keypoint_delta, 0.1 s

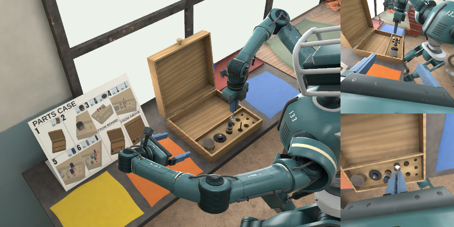R 214 991 1046, 1 100 0, 75 -1 66, 4. L -26 926 800, 71 37 60, 65 0 -76, 110. Base. Camera 1907, -3 69 72, 100 5 0

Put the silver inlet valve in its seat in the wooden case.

R500521498503500503496500497 L500500500 B500500500
